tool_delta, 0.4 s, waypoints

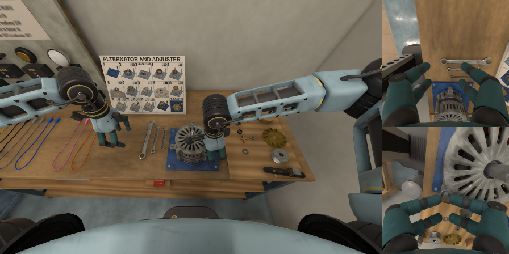R 80 465 224, 8 100 2, -23 0 97, 10, tips 19 -13 109, 19 13 109, -19 14 109, -19 -13 109. L -258 414 253, 0 100 0, 1 0 100, 55, tips 19 35 132, 19 -36 131, -19 -35 131, -19 35 131. Base. Head 0 54. Camera 577, 0 81 58, 100 0 0

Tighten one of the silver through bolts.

R503509501496500450499t500500500i500500500m500499499r500501499 L500500500500500500499t500501500i500500500m500500500r500500500 B500500500 E500500
